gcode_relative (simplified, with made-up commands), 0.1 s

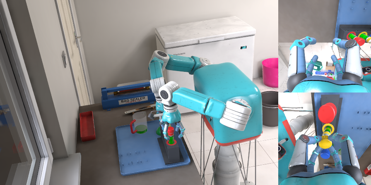R 357 92 202, -15 -4 -99, 71 -70 -8, 28, tips 0 -19 121, 21 0 121, 0 23 122, -20 0 121. L 376 313 271, 0 0 -100, 70 -71 0, 60, tips 0 37 123, 37 0 123, 0 -37 123, -36 0 123. Base. Camera 594 1506 1134, -7 -88 -47, -98 14 -11

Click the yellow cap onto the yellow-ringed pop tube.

T1 G91 G1 X-0.7 Y0.3 Z-3.7 A0.0 B-3.2 C0.0 S13.2
